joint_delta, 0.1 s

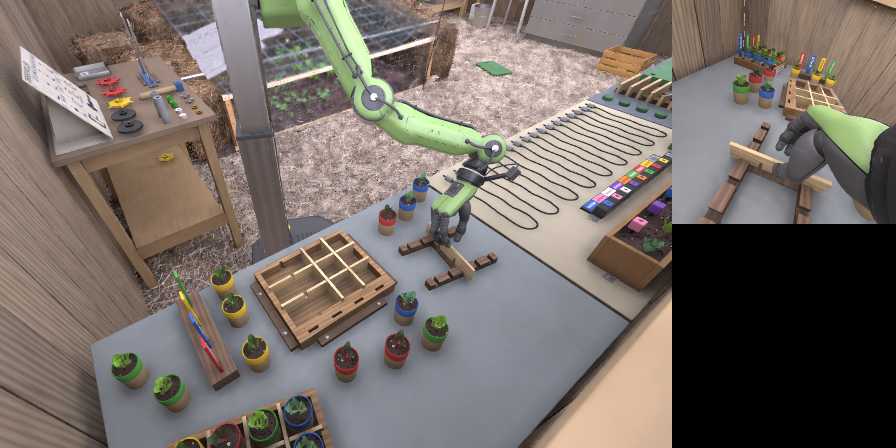R joints 18 37 52 -102 151, 334 -597 884, 3 -32 -95, -97 -23 5, 19, tips 15 30 124, 24 63 126, 6 65 125, -10 40 66. Torso joints 848. Base. Camera -35 -1103 1485, 12 71 -69, 98 -19 -2

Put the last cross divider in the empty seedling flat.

R522493445534486493t500506498i499497499m500498499r500500500 B500500500
